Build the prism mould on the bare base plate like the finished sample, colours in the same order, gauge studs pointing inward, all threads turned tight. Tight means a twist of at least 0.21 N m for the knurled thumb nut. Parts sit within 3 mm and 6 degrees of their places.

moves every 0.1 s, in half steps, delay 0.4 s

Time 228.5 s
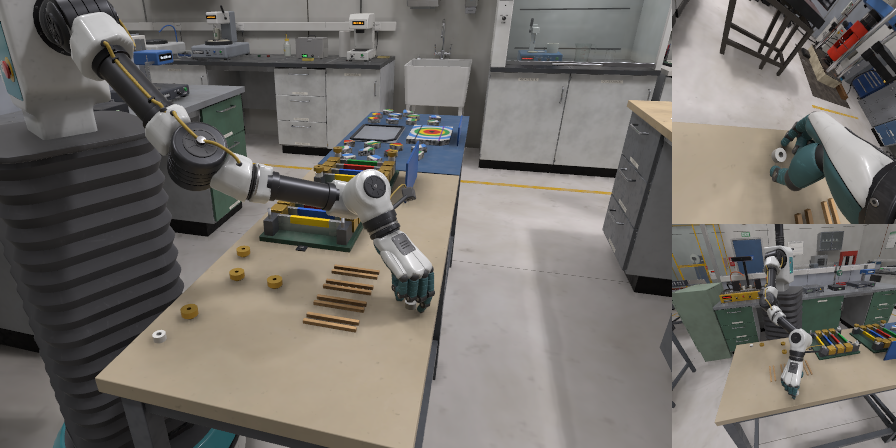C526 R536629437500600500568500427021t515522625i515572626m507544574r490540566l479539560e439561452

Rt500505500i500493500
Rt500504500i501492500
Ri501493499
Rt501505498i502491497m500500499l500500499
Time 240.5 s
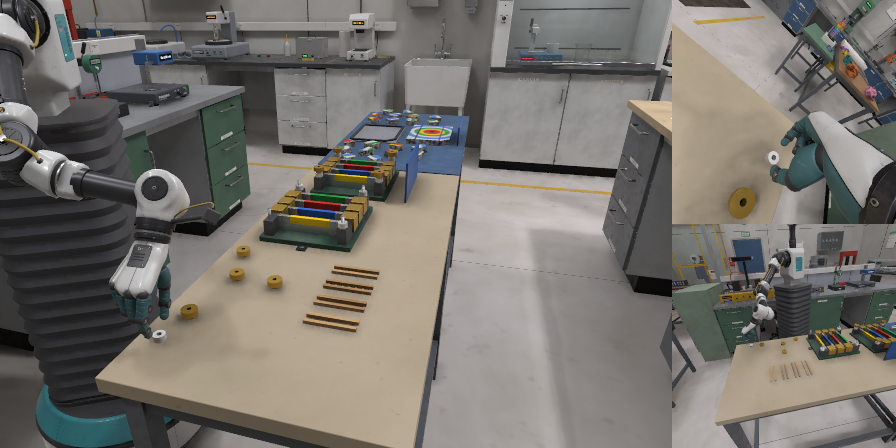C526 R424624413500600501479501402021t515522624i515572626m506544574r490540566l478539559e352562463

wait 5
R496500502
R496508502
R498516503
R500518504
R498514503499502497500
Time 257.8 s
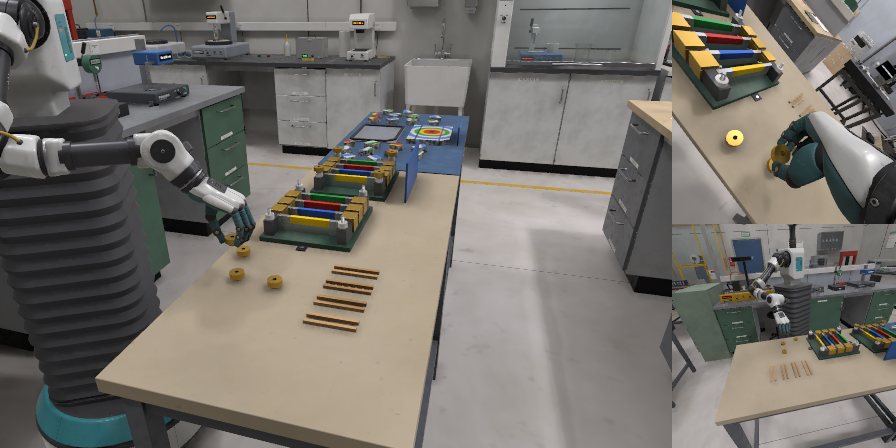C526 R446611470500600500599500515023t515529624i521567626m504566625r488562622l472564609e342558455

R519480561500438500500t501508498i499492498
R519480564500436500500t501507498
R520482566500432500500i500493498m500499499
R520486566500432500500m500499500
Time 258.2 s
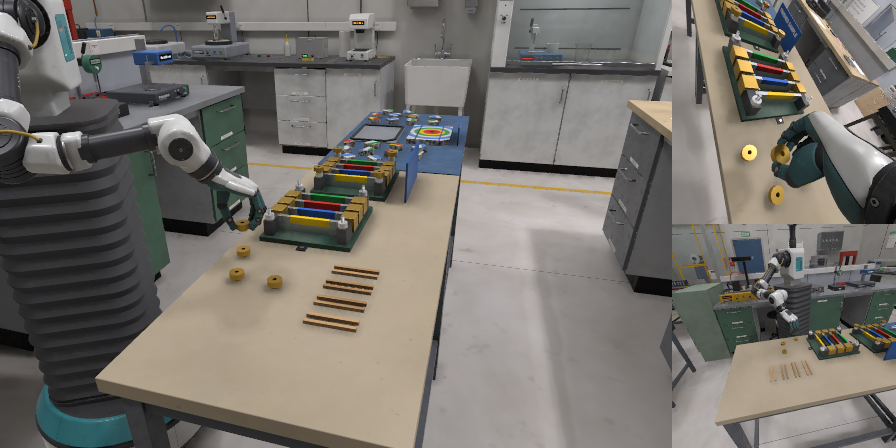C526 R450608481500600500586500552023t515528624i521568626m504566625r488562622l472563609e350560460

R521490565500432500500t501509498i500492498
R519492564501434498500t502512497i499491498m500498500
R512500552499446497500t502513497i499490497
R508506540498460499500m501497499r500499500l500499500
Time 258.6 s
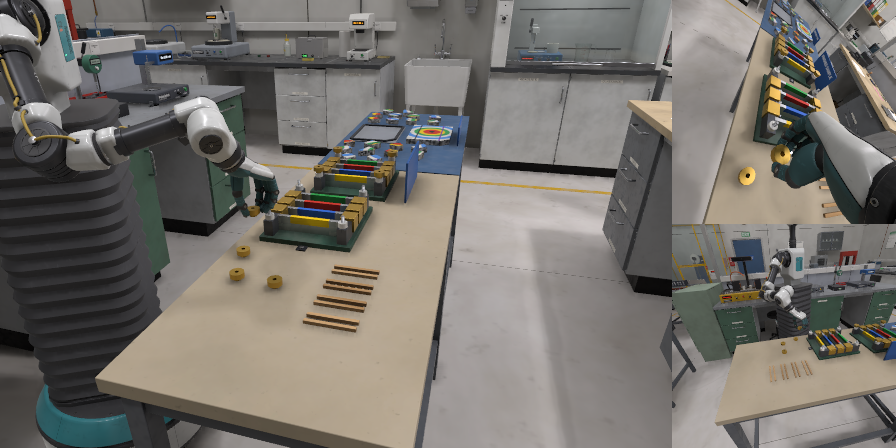C526 R454605494500600500555500584024t515527624i521567626m504566625r488562622l472563609e364565473

R503508521500478500500
R501506510500490500500
Rt501511497
Ri500491498m500498499
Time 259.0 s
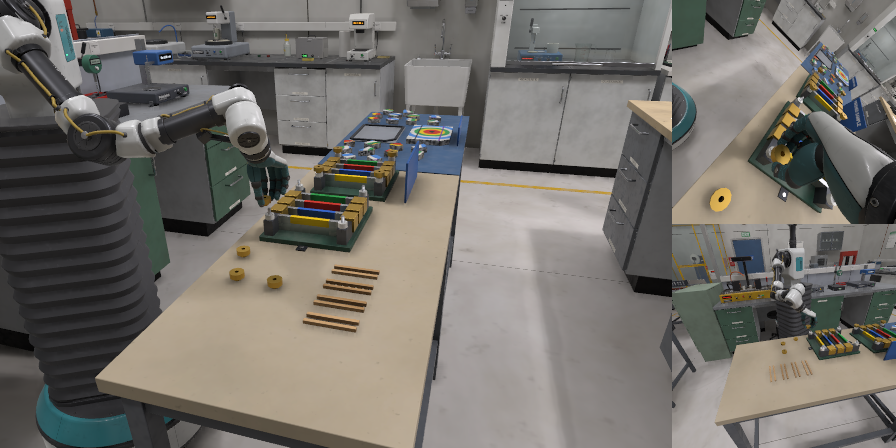C526 R458604506500600501513499599024t515528624i521567626m504566625r488562622l472563609e380563490

R497496501
hold
hold
R498498503
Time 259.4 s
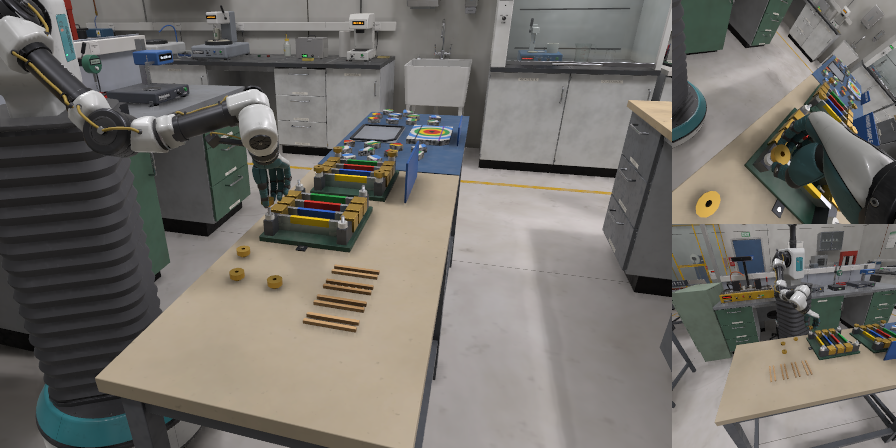C526 R459606509500600500502500600024t515528624i521567625m504566625r488561622l472562609e383562494

R501500503
R501504503501498498500
R501508503
R498508503
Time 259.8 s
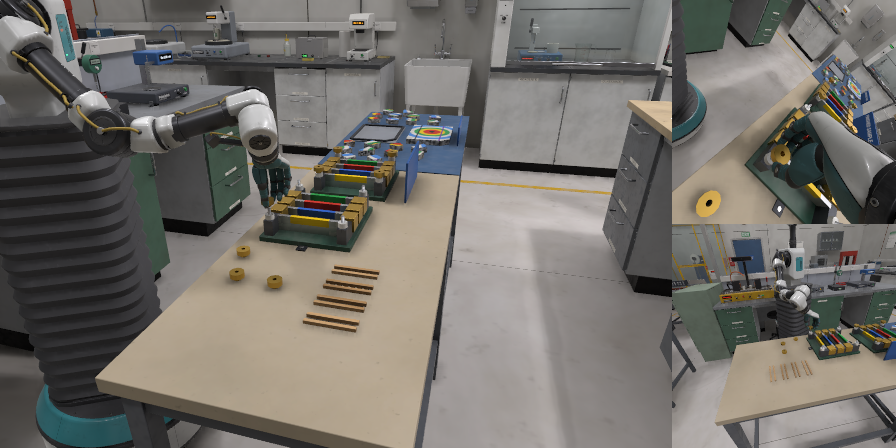C526 R459606509500600500503500600024t515528624i521567626m504566625r488561622l472562609e383562494

R499504502
Rt503511498
hold
hold
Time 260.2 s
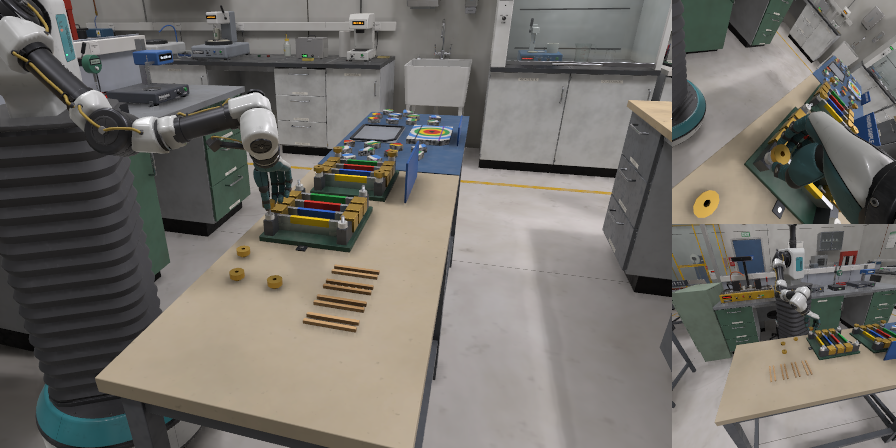C526 R460608509501600501502499600024t515528624i522567626m504566625r488561622l472562609e384561495

hold
Rt501509498i499491498m500498500
R494494501i499492498m500499500
Rt501508498
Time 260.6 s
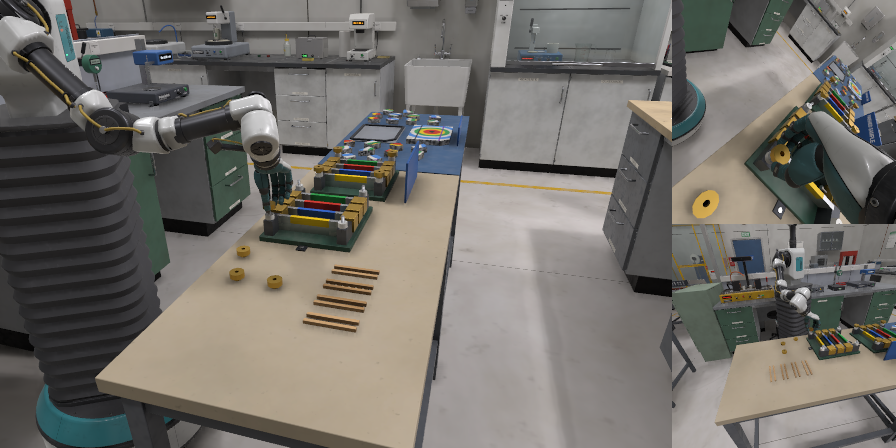C526 R460609509501600501502499600024t516528624i522567626m504566625r488561622l472562609e384561496

Rt501507498i499493498
Rt500506499
hold
Rt501508498
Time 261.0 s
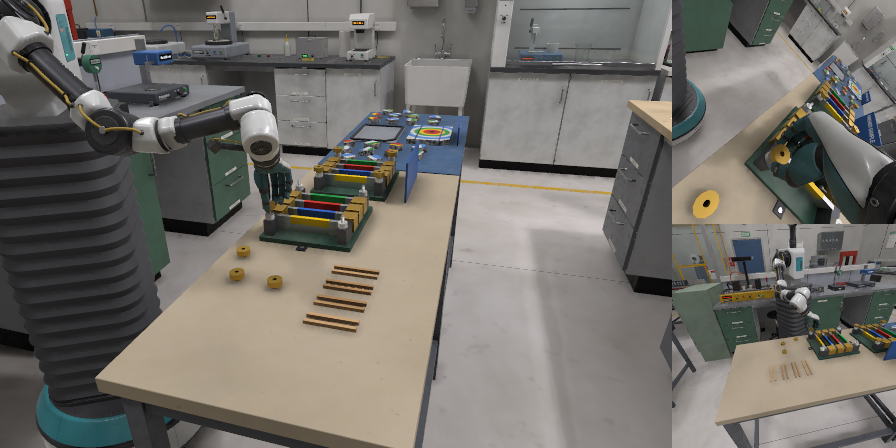C526 R460609509501600501502499600024t516528625i521567626m504566625r488561622l472562609e384562495

R496498502
R498500503
R498504503
R499504502499500502500t501510498i500492498
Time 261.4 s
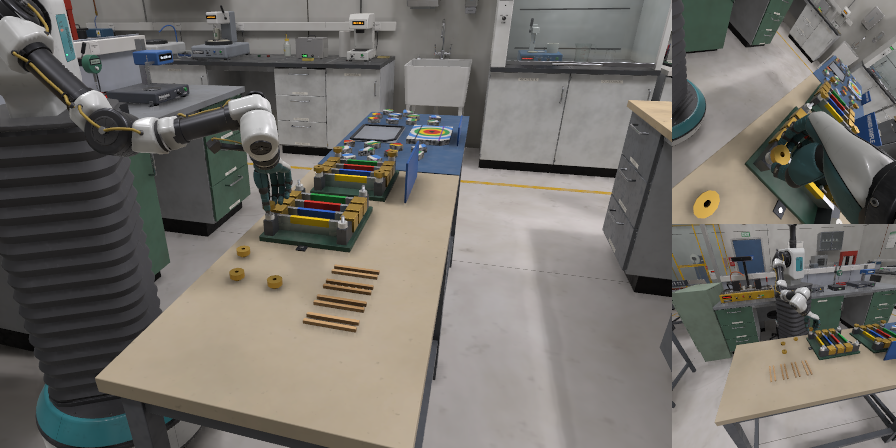C526 R459609509501600501502499600025t515527625i521567625m504566625r488561622l472562609e384562495

R497504501499520502500
R497500501497554501500
R497498501498580499500
R497498501501590498500
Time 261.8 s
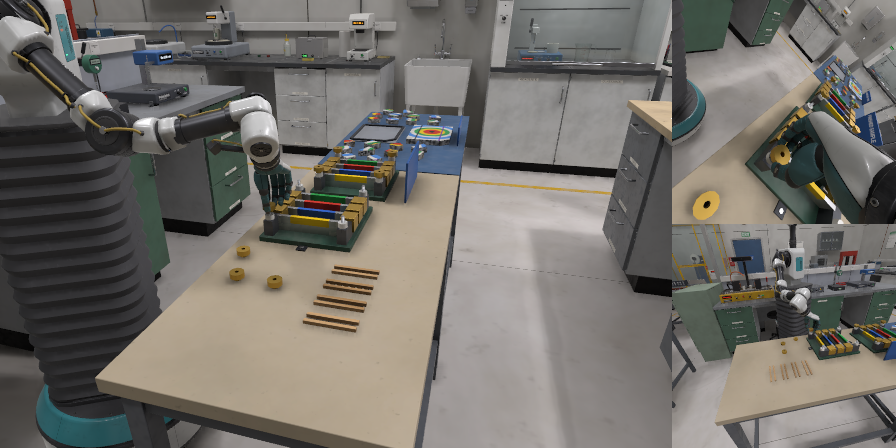C526 R460610509501600501502499600024t515527624i521567625m504566625r488561622l472562609e384562496

R498498499501592498500
R497498501500592500500
R497498501500592500500t502508498i499492498
R497498501500594500500
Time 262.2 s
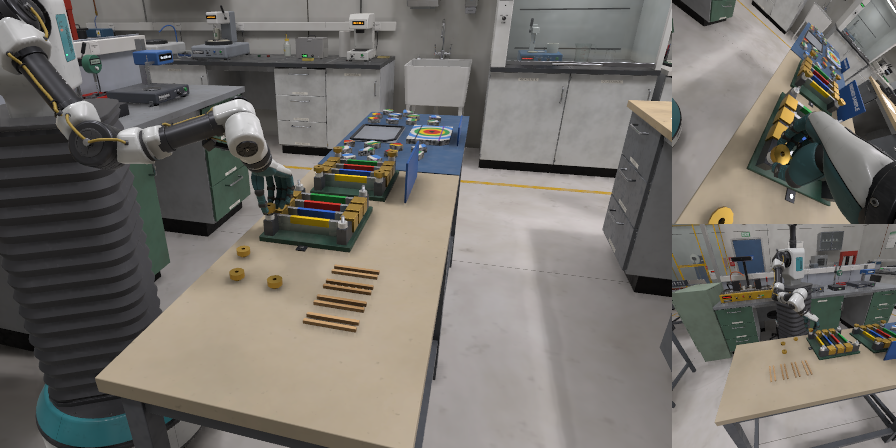C526 R460611509500600500540501592024t514528624i521567625m504566625r488561622l472562609e376567492

R497498501498598499500
R497498501498606499500t502508498
R498498499498610499500
R498498499499614502500t502509498i499491498
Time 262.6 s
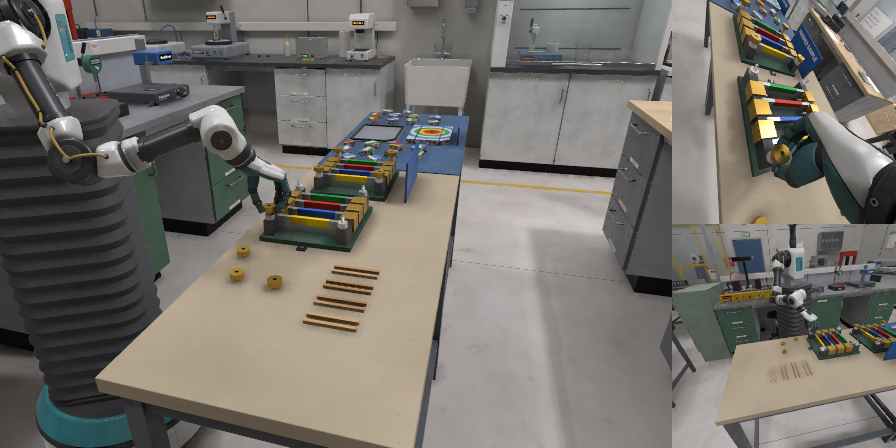C526 R459611509500600501587500549024t515528624i521567626m504566625r488561622l472562609e363576491

R498498499499614502500
R497498501497614501500t501510498
R496498500497612501500
R496496500497612501500
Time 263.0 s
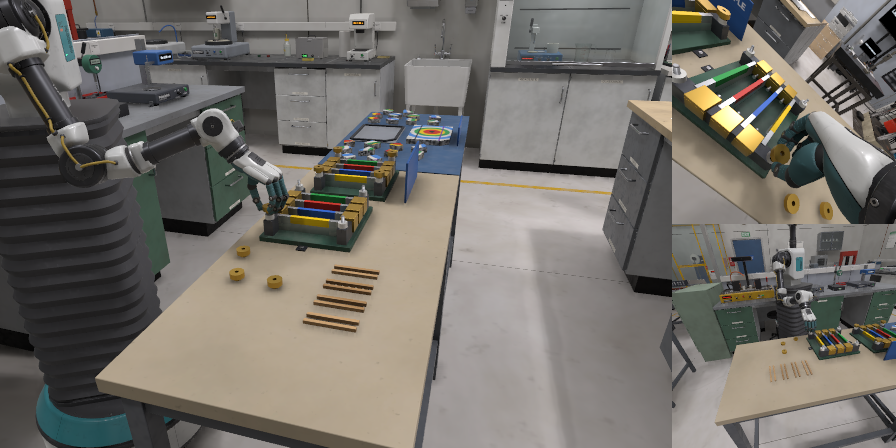C526 R459611509500600501598500478024t515528624i521567626m504566625r488561622l472562609e358583506

R496496500497614501500
R497496501497612501500t501509498i499492498m500499499
R497496501500606500500t501508498
R497496501500600500500i500493498
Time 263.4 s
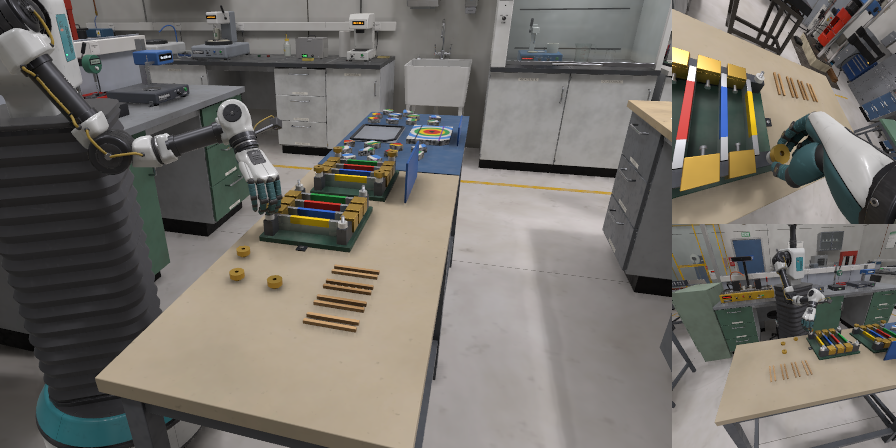C526 R459611509500600501553501415024t516528624i521567626m504566625r488561622l472562609e365580524

R496496500500582500500
R496496500500546500500t501510497i500492498
Rt502512497m500499500
Rt502513497i499492498m500498500
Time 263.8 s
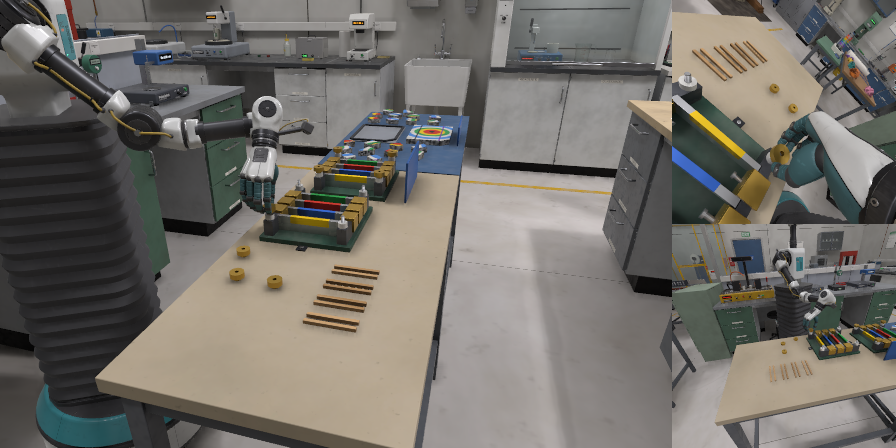C526 R459611510500600500480501402024t515527625i521567626m504565624r488561622l472562609e382568531

Rt502515497i499491498
R496496500t502512497i499493498
R496496500500500500500t500504499i500497499m500500499
R496498500498496499500t500499500i500501500m500501500r500501500l500501500
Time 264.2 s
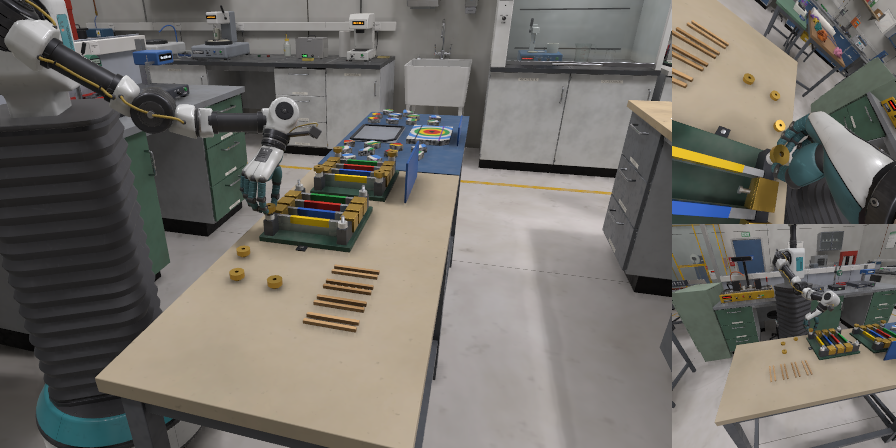C526 R459611510500600500453500412024t515527624i521566625m504565624r488561622l472562609e391558532

R497500501498466499500t500497500i500503500m500504500r500503500l500503500
R501502503500428500500t500496500i500505500m500505501r500505500l500505500
R499502502500402500500m500504500
R498498503500392500500m500503500r500507500l500507500
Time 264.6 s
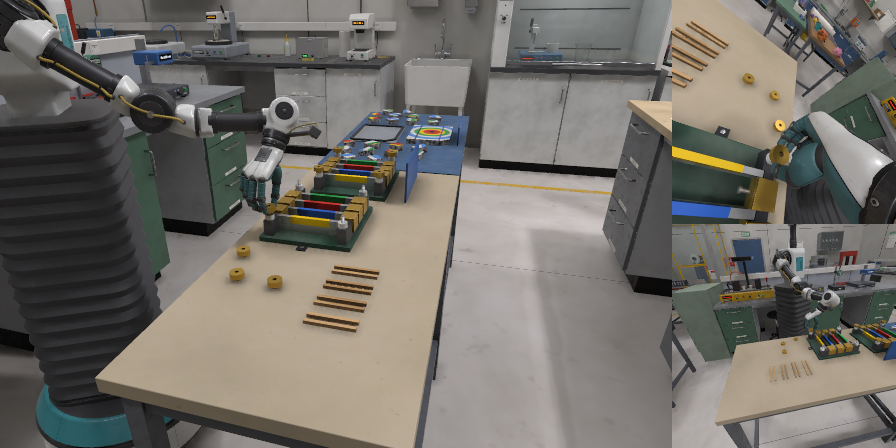C526 R459611509500600500452500412024t515526625i521566625m504564624r488561622l472562609e391557532

R496496502500392500500m500502500r500507500l500507500
R497496501500388500500
R497496501499388497500
R497496501499388497500t500501500
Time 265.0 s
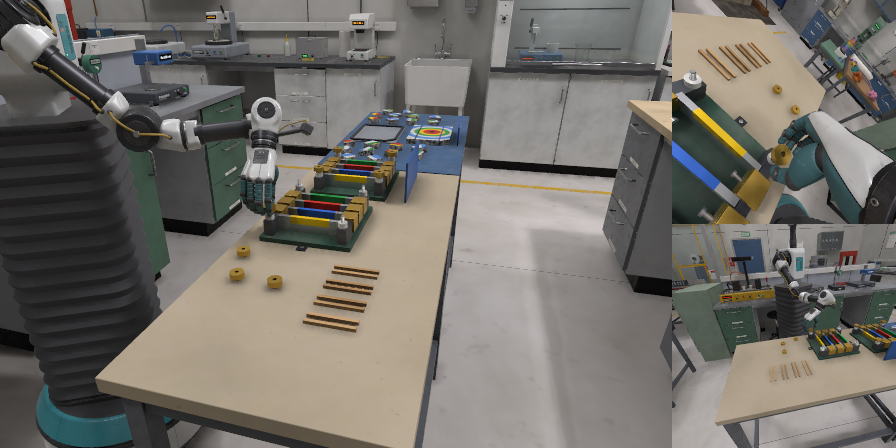C526 R459612509500600500501500400033t515522625i521571625m504569625r488566622l472567609e381568531

R497496501500386500500m500501501
R497496501500386500500
R497498501500386500500
R497498501500388500500
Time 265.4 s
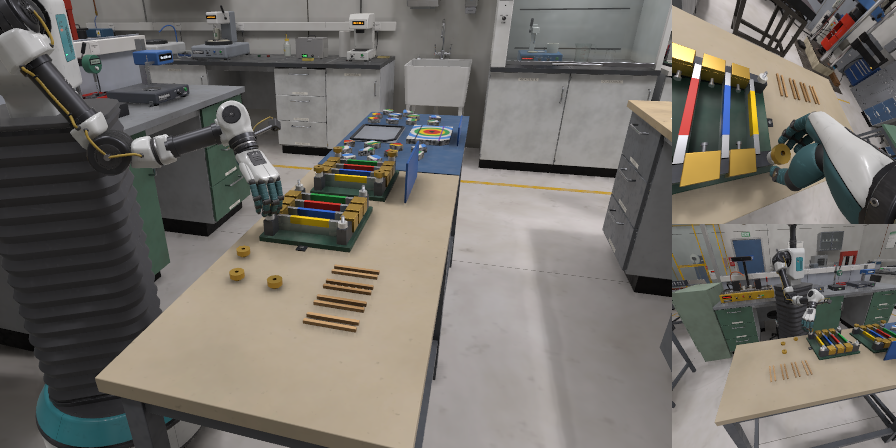C526 R459611510500600500571500430035t515521625i521572625m504571625r488572622l472574609e365581524

R497496501502394501500
R497496501502400501500
R500496500502404501500
R500496500502408501500
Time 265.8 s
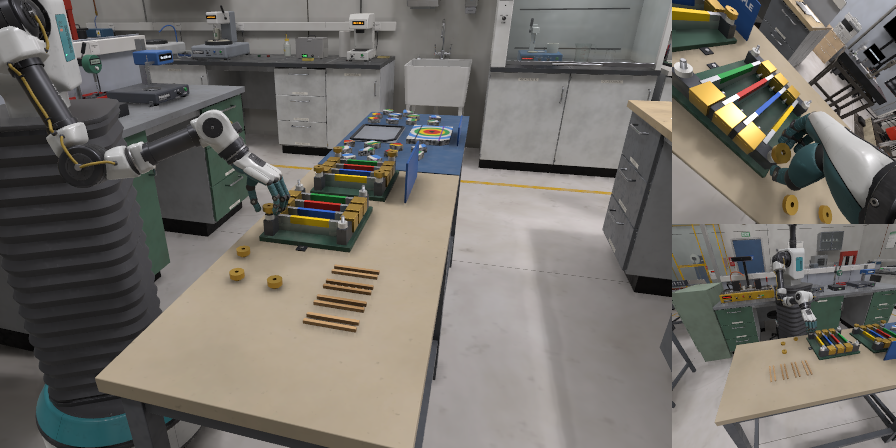C526 R459612509500600499600500503034t515522625i521572625m504572626r488572622l472574609e358583506

R500496500503408502500
R500496500502408501500
R500496500502408501500
R499496502502414501500
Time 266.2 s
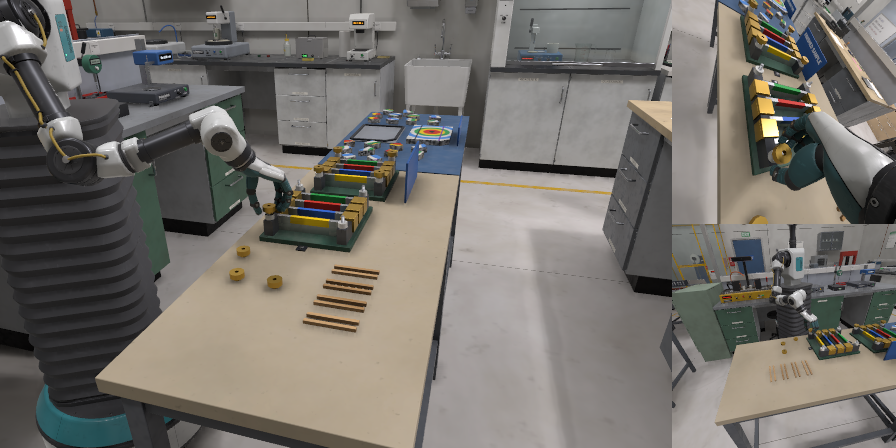C526 R459612509500600499575500566034t515522625i521572625m504572626r488572622l472574609e362576491

R498494503500442500500
R496494502500474500500
hold
hold
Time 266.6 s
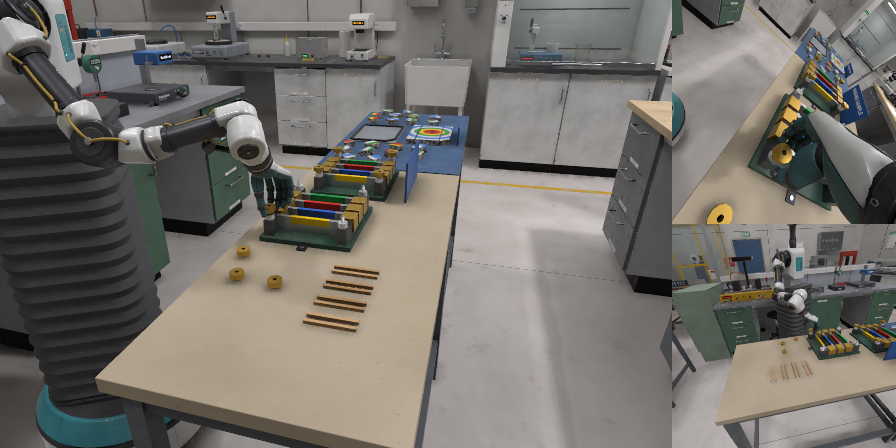C526 R459612509500600500520500598034t515522625i521572625m504572626r488572622l472574609e377567492

hold
Rt500506500i500495500m500494500r500494500l500495500
R498496503500502500500
Rt500505500i500495500m500494500r500495500l500495500
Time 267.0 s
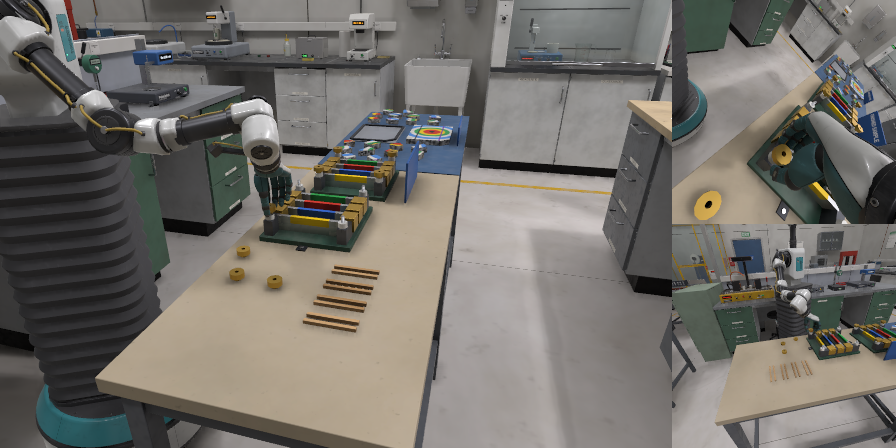C526 R459611509500600500502500600034t515522625i521572625m504572626r488572622l472574609e384562496

Rt500505499i500498499m500499499r500496500l500495500
Rt501515496i499494498m500497498
Rt502521493i499491497m500495497
Rt502518494
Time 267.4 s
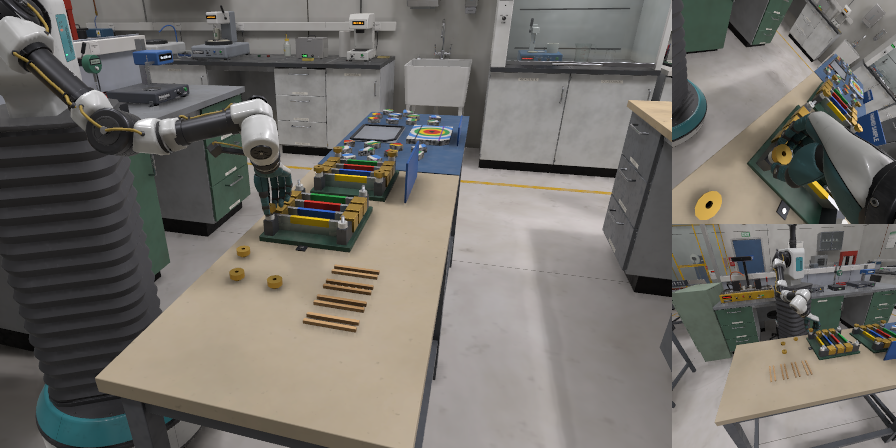C526 R459611509500600500502500600026t515526625i521568626m504567626r488567622l472569609e384562496

R499496502498506499500t502519494i500489497m500493498r500498500l500498500
R499496502498534499500m500492498
R499496502498566499500t501519494
R496496502500586500500
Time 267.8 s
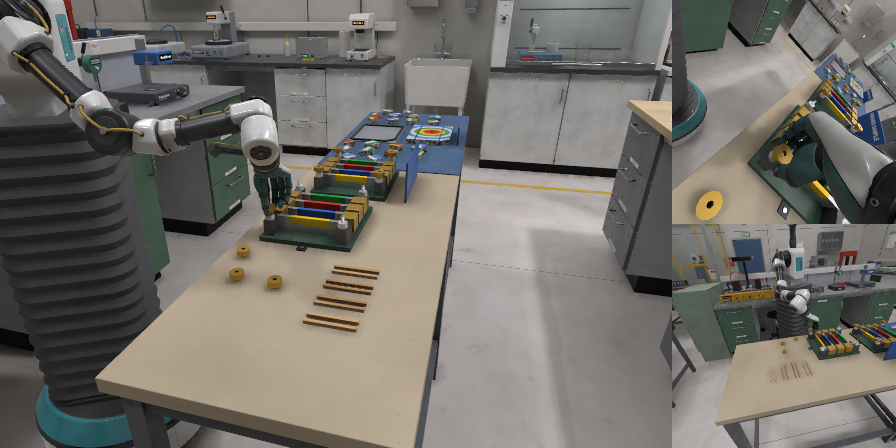C526 R459612509500600500503500600023t515529624i521567625m504567625r488564622l472565609e384562496

R497496501501592498500
R499498502501592498500t501517495i499490498m501494498
R499496502500592500500t501515495i499491498
R499496502500594500500t500514496
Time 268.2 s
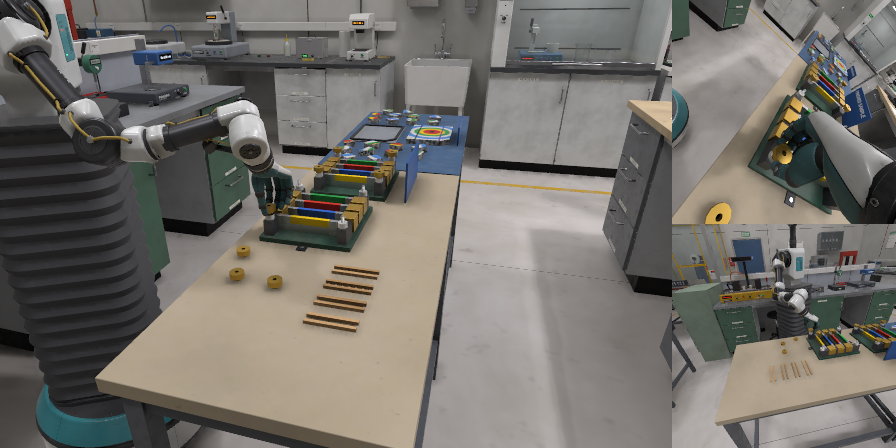C526 R459612509500600499532501595023t516529624i522567625m504567625r488562622l472563609e378566492

R499498502500598500500t500513496i499492498
R499498502498602499500m500494498
R499498502497608501500t500512497
R498498499497612501500i499493498m500495498
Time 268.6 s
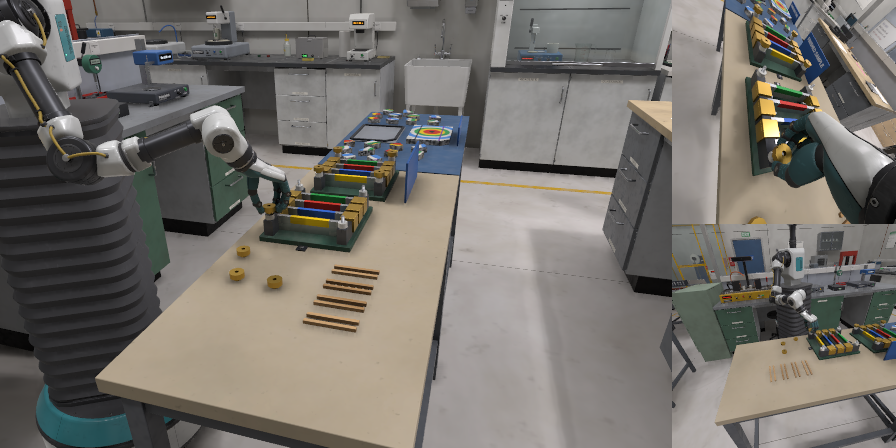C526 R459612509500600500583500556023t516529624i522567625m504567626r488562622l472563609e363575490

R498498499499614502500
R498498499499614502500
R498498499497614501500
R497496498497612501500t500514496i499492498
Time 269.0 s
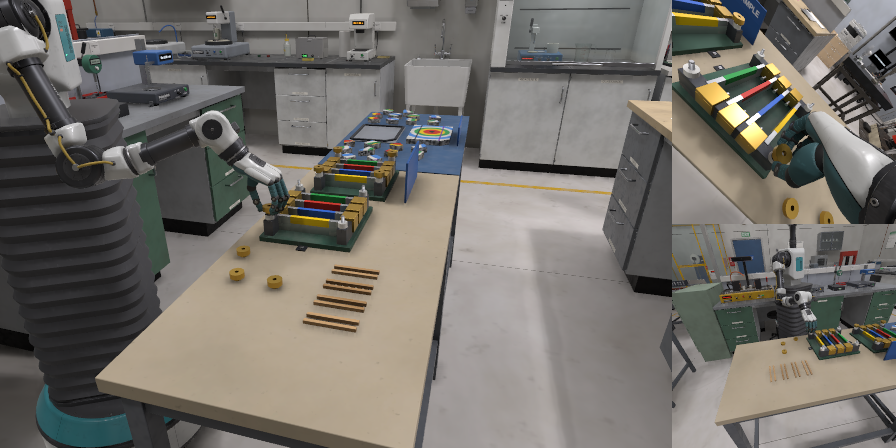C526 R459612510500600501599500487024t515529624i522567625m504567625r488562622l472563609e357583504

R497496498497612501500
R497496498499612502500
R497496498500610500500
R497496498500602500500
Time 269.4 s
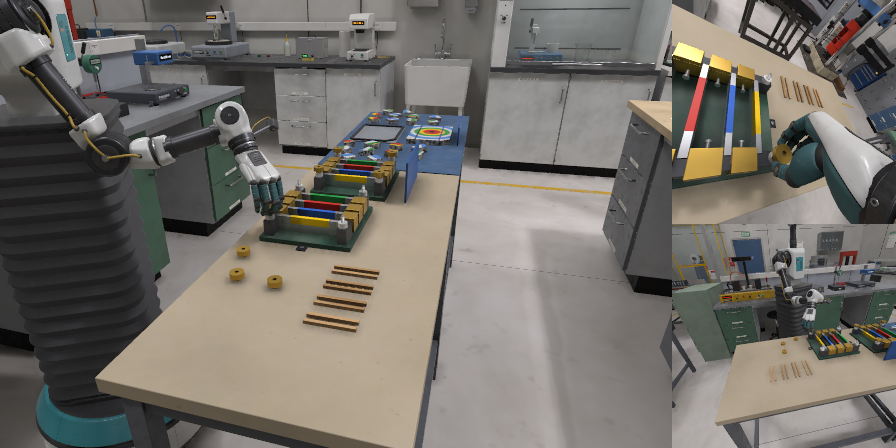C526 R460612510500600501561500420024t515528624i521567625m504567625r488562622l472563609e364581523

R495496497500594500500
R494496499499564502500
R494496499499530502500
hold
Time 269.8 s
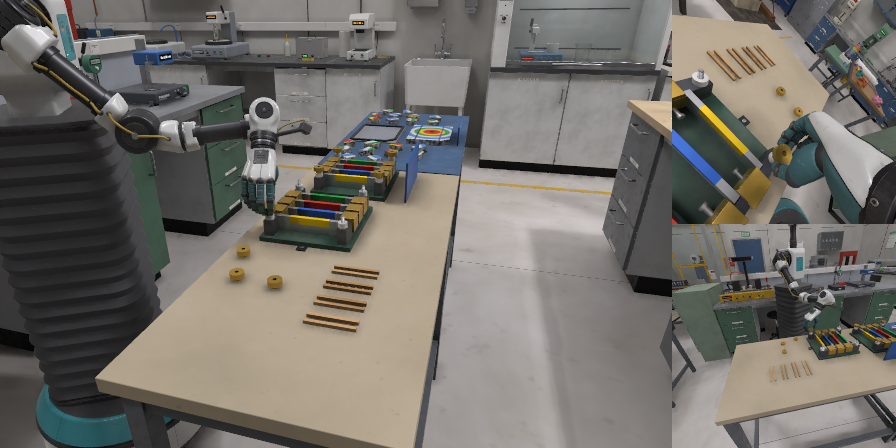C526 R460612510501600500488500401024t515528624i521567625m504567625r488562622l472563609e380570531

hold
R493496500503500499500t500513497i499494499m500496499
R493496500503496499500t500506499i500498500m500498500
R496498500502466501500t500499500i500501500m500501500r500501500l500501500
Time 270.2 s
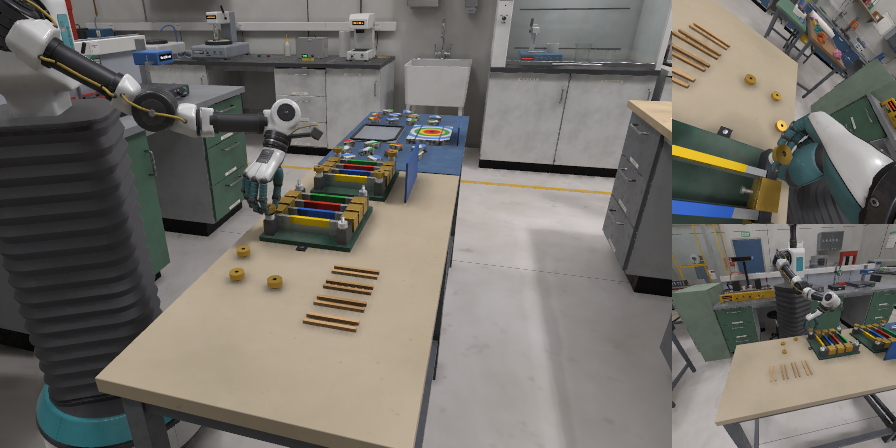C526 R460612510500600499453499412024t515528624i521566625m504567625r488562622l472563609e391557533

R494498501500434500500t500498500i500503500m500503500r500503500l500503500
R494498501500410500500t499496500i500504500m500505500r500505500l500505500
R494498501501398498500m500503500
R497498501501390498500t499497500i500501500m500502500r500506500l500506500
R498498499500388500500r500506500l500507500
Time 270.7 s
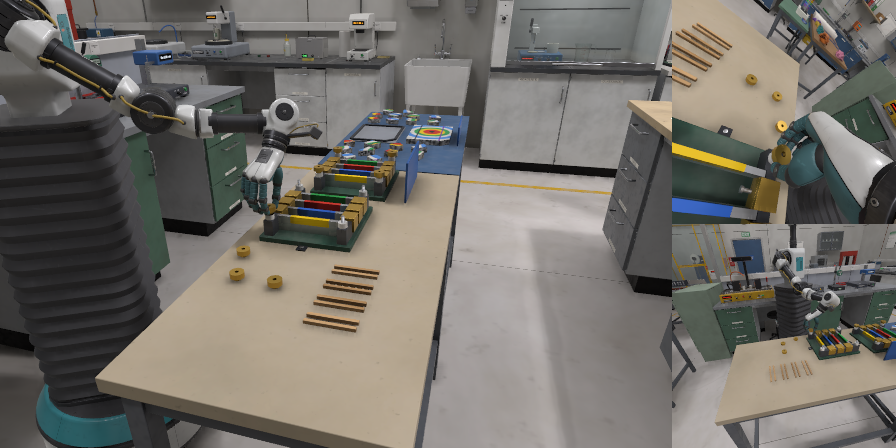C526 R460612509500600500459500409025t516526625i521567625m504567625r488562622l472563609e389559532

R498496499500386500500t500499500
R497496501500388500500l501502500
R497496501501388498500i500501500
R497496501501388498500
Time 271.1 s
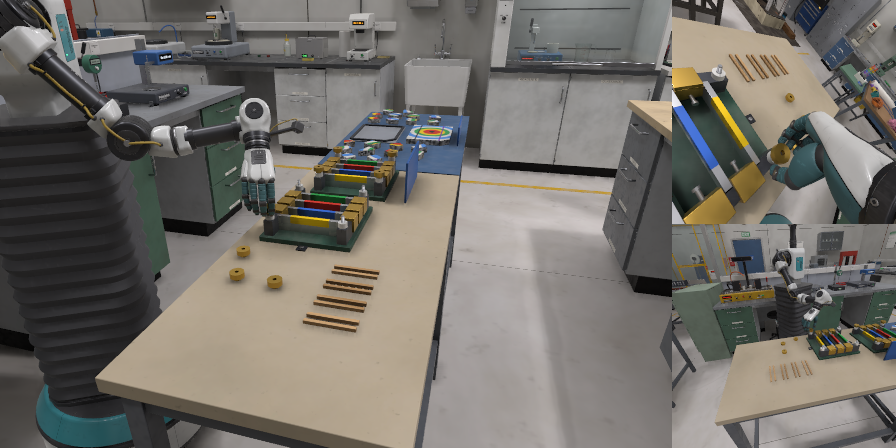C526 R459612510500600500526500403033t515523625i521571625m504571625r488568622l472569609e373575529

R499496502501386498500
R499496502501388498500
R499496502503392499500
R497496501502398501500
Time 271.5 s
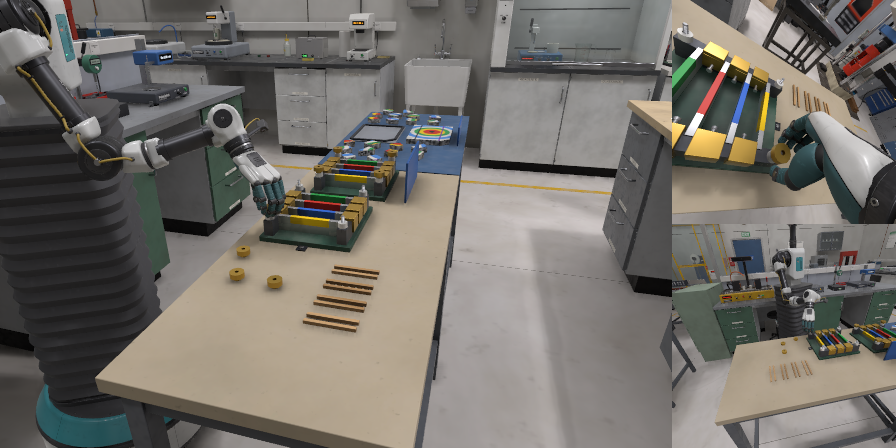C526 R459612509499600500587501450034t515522625i521571625m504571625r488572622l473574609e360583517

R499496502502402501500
R499494502502406501500
R499494502502408501500
R499494502502410501500
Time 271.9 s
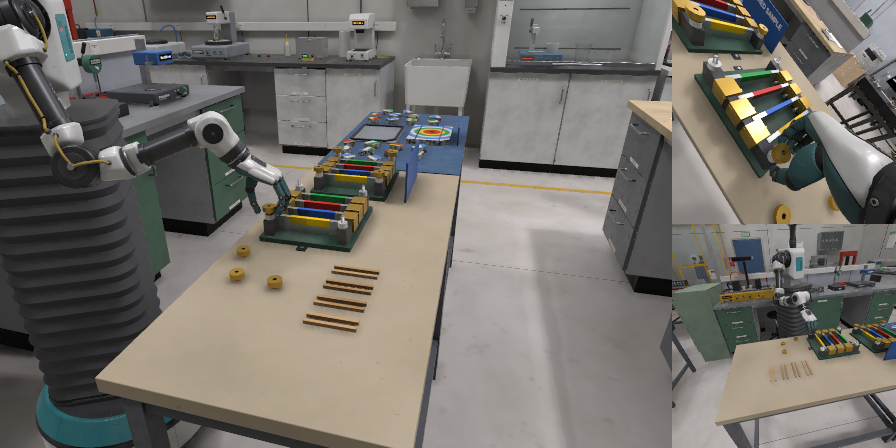C526 R459612509500600499597500526035t515522625i521572625m504571625r488572622l473574609e358581497

R500496500502408501500
R500496500502410501500
R498494503502434501500
hold
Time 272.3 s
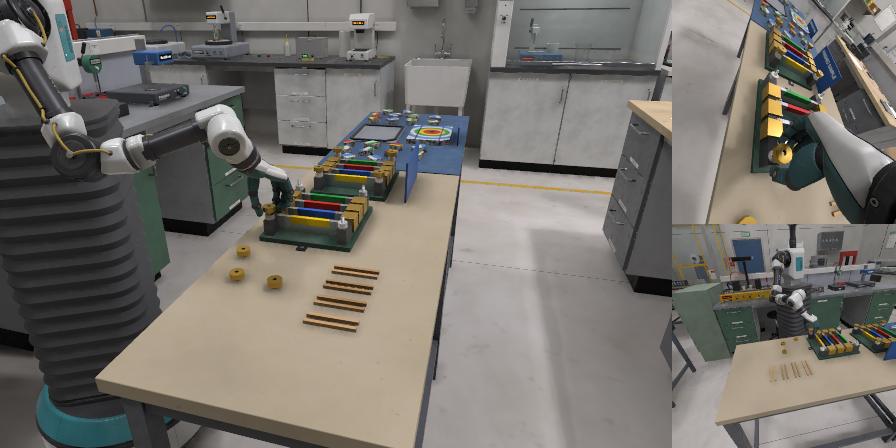C526 R459612509500600499560501580035t515522625i521572625m504571625r488572622l473574609e368572489

hold
R496496500498500499500
hold
R497496501
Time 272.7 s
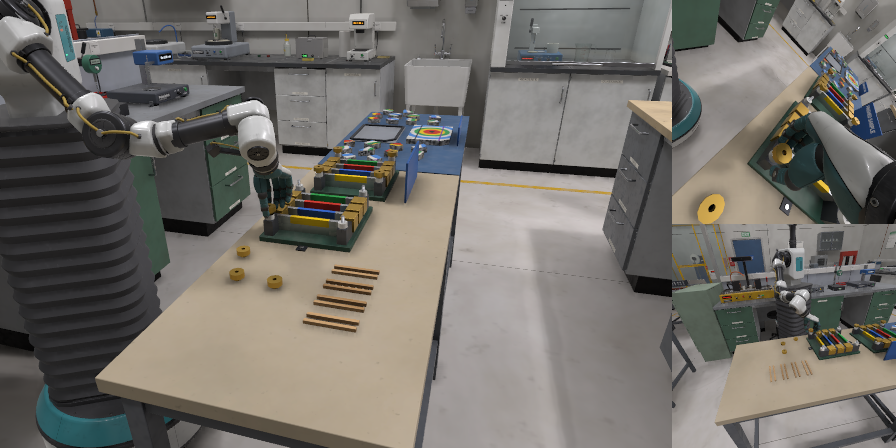C526 R460612509500600500505500600035t515522625i521572625m504571625r488572622l473574609e384562496

Rt500506500i500495500m500495500r500494500l500496500
hold
Rt500506500i500495500m500495500r500494500l500496500
Rt500504498i499498499m500499499r500496500l500495500
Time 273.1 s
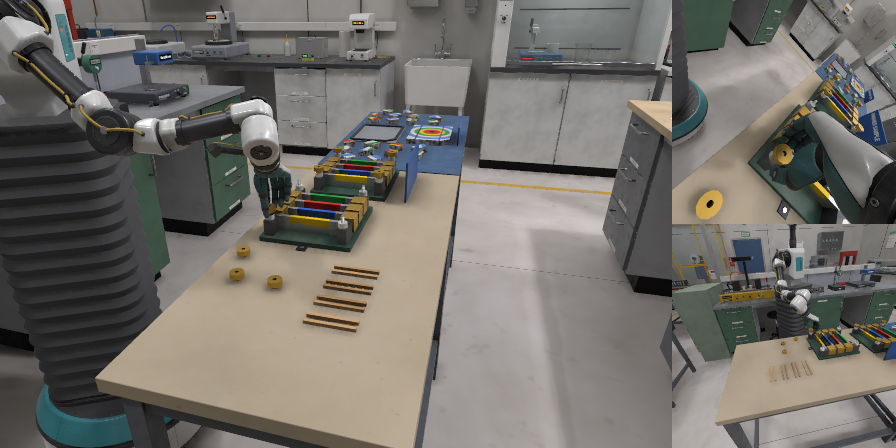C526 R459612509500600500502500600035t515522625i521572625m504571625r488572622l473574609e384562496

Rt501512496i499494498m500498498
Rt502519494i499490497m500496498
Rt502521493i500488497m500494498
Rt503526491i500484496m501492498
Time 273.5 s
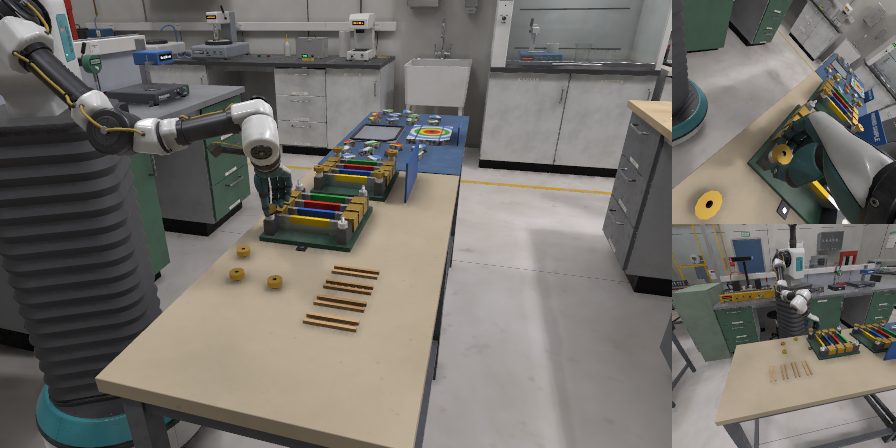C526 R459612509500600500502500600026t515527625i522568626m504568626r488566622l473570609e384562496

R498496503501512498500t503524491
R498496503501542498500t502524491m501492497r500498500l500498500
R496496502500572500500t502523492m500492498
R496496502500586500500t502521493i498486496m500493498
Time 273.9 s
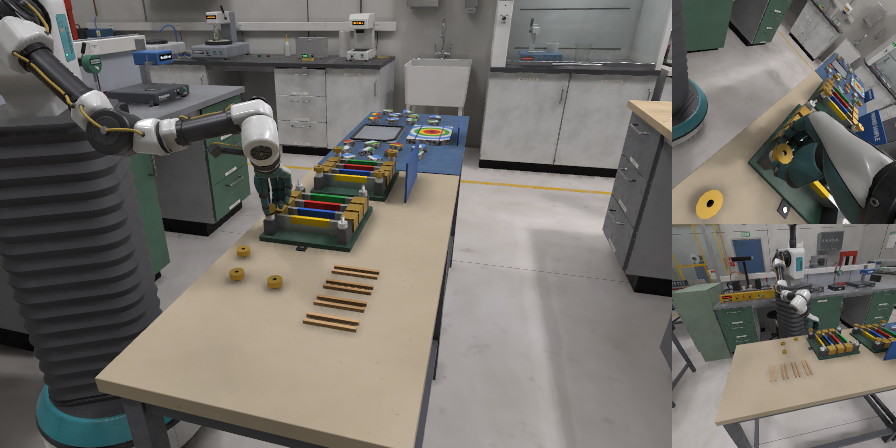C526 R459612509500600500502500600023t515530623i521568625m504567625r488564622l473566609e384562496

R496496502500590500500t503518494i498488497m500494498
R498496503500592500500t503515495i499490497
R498496503500594500500t502513497i499491498m500495499
R499496502498594499500t502512497m500496499
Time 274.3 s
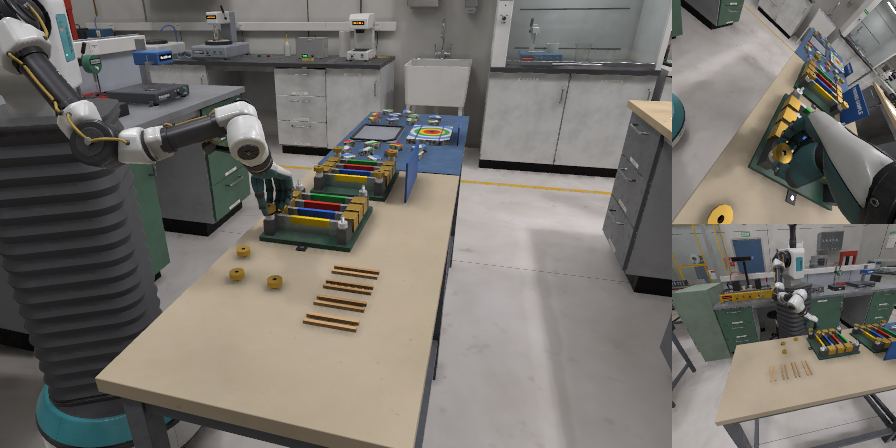C526 R459612509500600500536500593023t514530624i522568625m504567625r488562622l473564609e377567492

R499496502498598499500t502511497
R499498502500604500500
R499498502500608500500t501510498i499492498
R500498500497612501500
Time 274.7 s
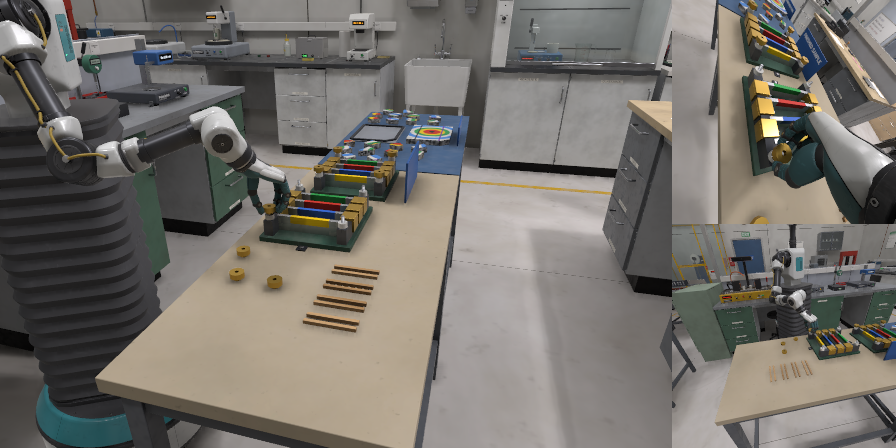C526 R459612509500600500585500553023t515529624i522568626m504567625r488562622l473564609e363576490

R500498500497614501500
R500498500497612501500t501510497m500497499
R498496499497612501500
R498496499499612502500t501509497i500493498m501498499
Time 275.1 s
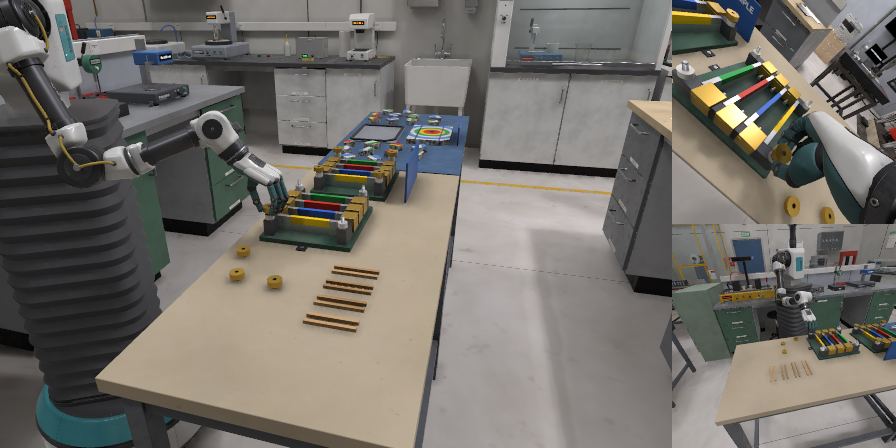C526 R459612510500600501599500483024t516529624i521568626m504567625r488562622l473564609e357583505

R498496499500612500500t501511497i500492498
R500496500498610499500t501513497m500498499
R500496500498606499500t501517496i499491498m500497499
R498496499500602500500t502518495i499490498
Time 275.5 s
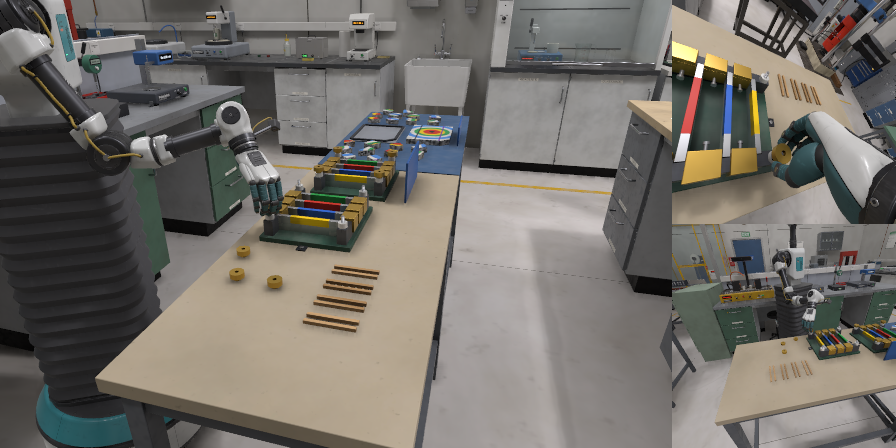C526 R459612510500600501557501418024t516528624i521568625m504566625r488562622l473564609e365581523

R497496498500590500500i499489497m500495499r500499500l500499500
R497496498499556502500t503515496i499490498m500496499
R497496498500522500500t503514496i499491498
Rt503513497i499492498m500497499
